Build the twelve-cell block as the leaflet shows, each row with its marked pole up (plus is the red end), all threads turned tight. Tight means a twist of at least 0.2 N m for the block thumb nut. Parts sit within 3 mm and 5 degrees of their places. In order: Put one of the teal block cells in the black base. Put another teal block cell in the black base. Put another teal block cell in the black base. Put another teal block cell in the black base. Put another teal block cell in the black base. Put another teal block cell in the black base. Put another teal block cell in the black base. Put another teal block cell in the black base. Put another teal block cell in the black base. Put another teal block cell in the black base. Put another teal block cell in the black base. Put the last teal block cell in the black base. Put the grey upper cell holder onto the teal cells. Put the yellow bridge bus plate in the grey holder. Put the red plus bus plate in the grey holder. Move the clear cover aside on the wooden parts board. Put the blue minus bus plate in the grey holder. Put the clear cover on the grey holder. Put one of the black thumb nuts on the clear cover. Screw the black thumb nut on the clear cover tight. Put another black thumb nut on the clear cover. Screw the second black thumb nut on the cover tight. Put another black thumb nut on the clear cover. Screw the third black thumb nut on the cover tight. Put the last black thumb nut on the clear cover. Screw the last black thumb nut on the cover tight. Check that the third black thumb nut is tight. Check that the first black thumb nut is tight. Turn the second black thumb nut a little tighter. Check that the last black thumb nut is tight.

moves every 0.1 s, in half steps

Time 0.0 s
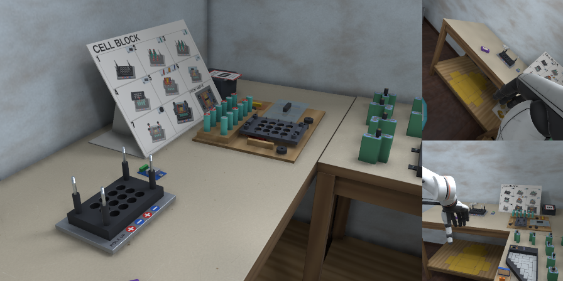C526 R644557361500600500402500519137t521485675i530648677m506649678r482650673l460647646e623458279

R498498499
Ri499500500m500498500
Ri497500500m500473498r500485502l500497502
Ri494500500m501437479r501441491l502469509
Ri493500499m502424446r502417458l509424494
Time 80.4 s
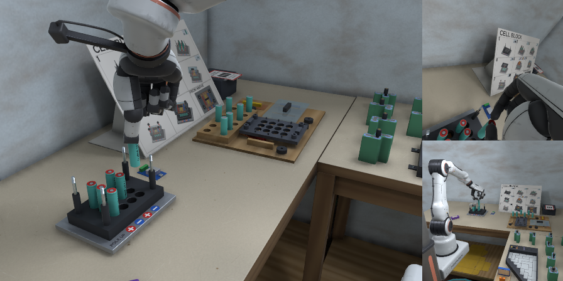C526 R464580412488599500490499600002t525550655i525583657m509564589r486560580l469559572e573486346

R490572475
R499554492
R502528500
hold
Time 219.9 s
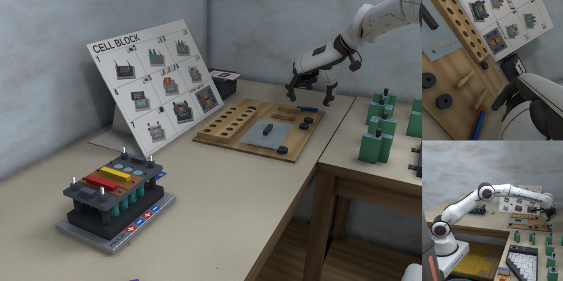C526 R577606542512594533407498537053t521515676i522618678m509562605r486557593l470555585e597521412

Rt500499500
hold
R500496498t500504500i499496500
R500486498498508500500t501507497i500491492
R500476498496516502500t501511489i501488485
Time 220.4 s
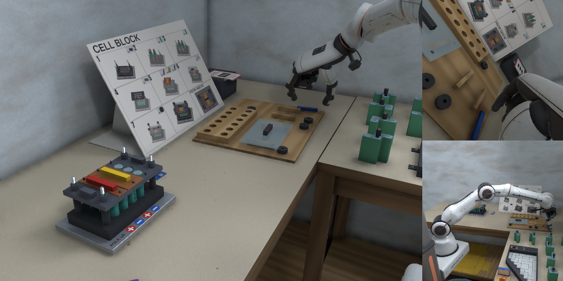C526 R577605542512594533407499538051t521517676i521615677m509562605r486557593l470555585e597521411

R496476500494524504500t501511483i502488481
R498484500494526504500t500506488i502489488
R498492500494522504500t501503491i502489495
R500494500496518502500t501507494i501491499
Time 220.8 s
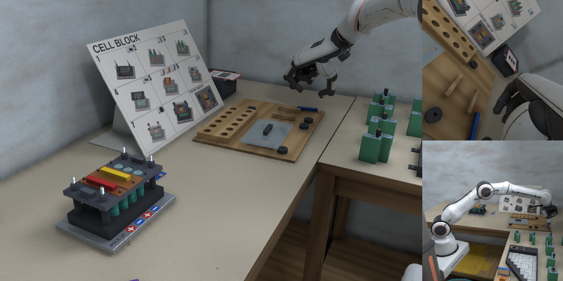C526 R576601542515596525416499555028t523530660i524596657m509562605r486557593l470555585e596519410

R498496500498514502500t501512495i501489499
R498496498498512502500i500494499
R500496498498510502500t501506499i501494500
R500496498498508502500t501506500
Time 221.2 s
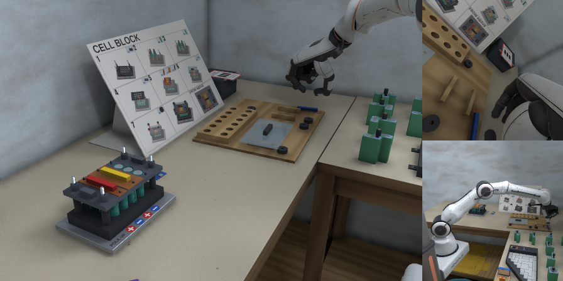C526 R576601542516597521422499563012t524541655i525587657m509561605r486557593l470555585e595519410

R500496498498508502500t500498500i500499500
R500496498500506500500t500500499i500496498m500500499r500500499l500500499
R500496498500506500500t500501500i500499500m500500501r500500501l500501500
R498496498500506502500t500506500m500500501
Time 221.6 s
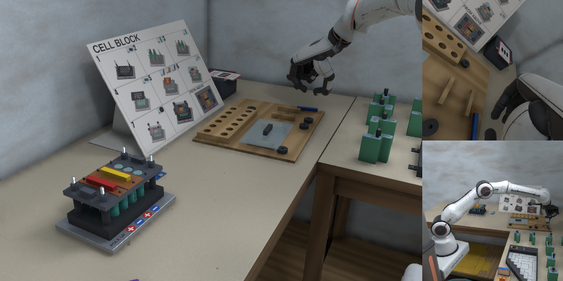C526 R576601542516597519426499567009t524543654i525584656m509561605r486557593l470555584e594518410

R498498498498506502500t500506500r500500501
R500498498498506502500t500503499i500497499m500501499r500500499l501500499
R500498498500506502500t500501500i500500499m500501500r500500499l500499500
R500496498500506500500i500498499
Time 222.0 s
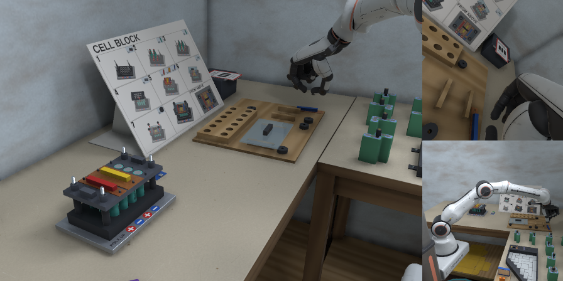C526 R576601542515597517429499571004t524548654i526584656m509562605r486557593l470556584e594518410

R500496498498506500500t500501500i500501500m500500501
R500498498498506502500t500501500
R502498498500506502500
R502496498500506500500
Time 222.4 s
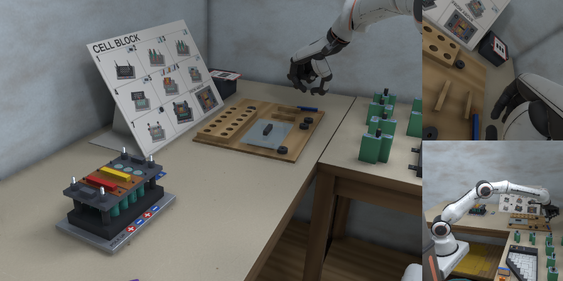C526 R576601542515598515432499573004t524548654i526584656m509562605r486557593l469555585e594518409

R500496498500506500500
R498498498498508502500
R500498498498508502500
R500498498498508502500
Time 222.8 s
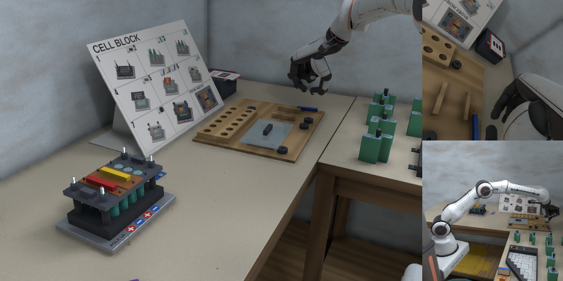C526 R576601542515598513437499578003t524549654i526585656m509562605r486557593l469555585e593518409

R500498498500508502500
R500498498500508502500
R500496498498510502500
R500498498498510502500
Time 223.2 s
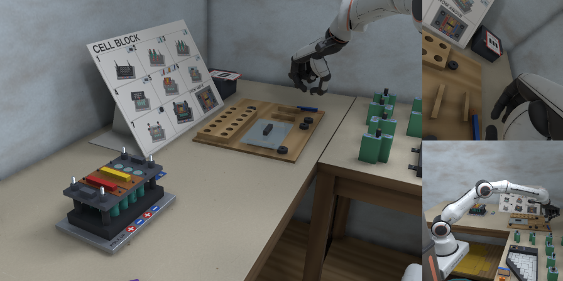C526 R576601542514598511442499582003t524549654i526585656m509562605r486557593l469555585e593518409

R500498498498512504500
R500498498498514504500
R500498500498516504500
R500498498498520506500
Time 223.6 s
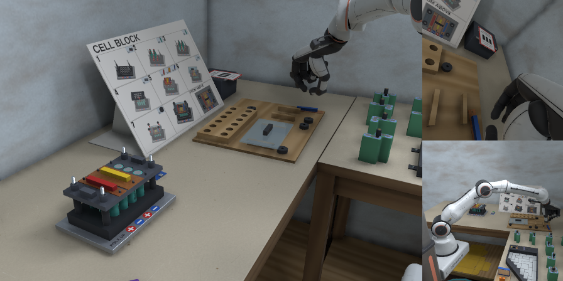C526 R576601542512599507451500587003t524549654i526585656m509562605r486557593l469555585e592518409

R500498498498524506500
R500498498498524506500
R500500500497526508500
R502500498497526508500
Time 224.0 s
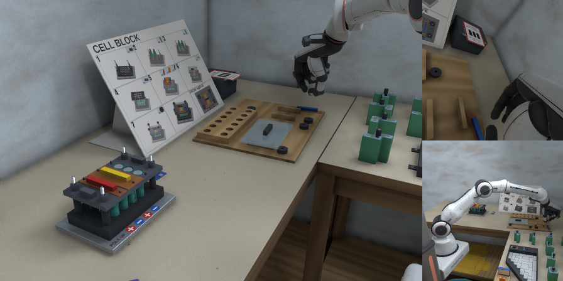C526 R576602542507600503469499595003t524549654i526585656m509562605r486557593l469555585e591517409

R500500498497528508500
R500502498499532510500
R502504498499538512500
R502508496499544512500
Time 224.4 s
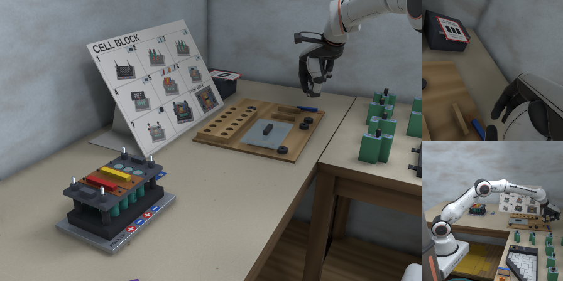C526 R575603542500600500489500599003t524549654i526585656m509562605r486557593l469555585e590516408

R500512498501546514500
R500518496501546514500
R500526496501534510500
R500530496502520504500
